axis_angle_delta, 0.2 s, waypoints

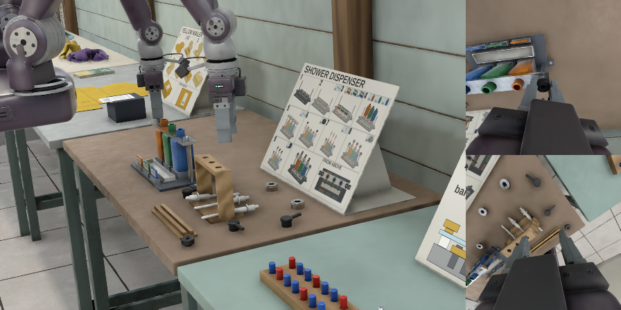R 394 -407 211, 0 0 -100, -52 -85 0, 62. L 414 165 143, 0 0 -100, 31 95 0, 26. Base. Camera -171 -1864 615, 35 89 -28, 92 -39 -7

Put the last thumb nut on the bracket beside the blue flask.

right position: 0.0 0.0 0.0; rotation: 0.76 0.65 -0.01 0.1
left position: 0.0 0.0 -0.2; gripper: 0.0
base: 0.0 0.0 0.0
